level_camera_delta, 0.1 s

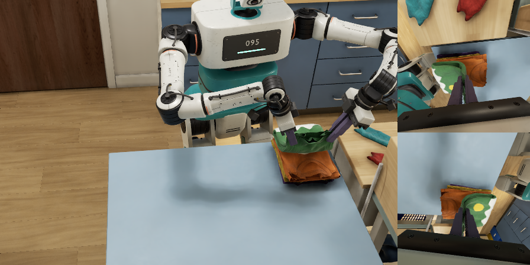R 322 1063 1183, 37 91 18, -13 -14 98, 8. L 449 1064 1201, -41 91 8, 12 14 -98, 8. Base. Camera 2037, 1 66 75, 100 -2 0

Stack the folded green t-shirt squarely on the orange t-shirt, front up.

R500507494500500500501 L501507494500500500497 B500500500
